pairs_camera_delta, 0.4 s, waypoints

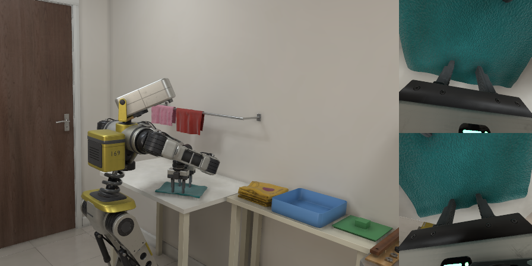R -118 318 1955, -4 99 16, 97 8 -24, 48. L -85 302 2080, -3 99 16, -97 -7 24, 50. Base. Camera 649, 4 -99 -16

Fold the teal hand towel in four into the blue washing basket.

R: position x=+0 y=+3 z=+0 rotation rx=+0.0 ry=+0.0 rz=+0.5 grip=+3 | L: position x=+0 y=+3 z=+1 rotation rx=+0.0 ry=+0.0 rz=+0.1 | base forward=+0 left=+0 turn_left=+0.0
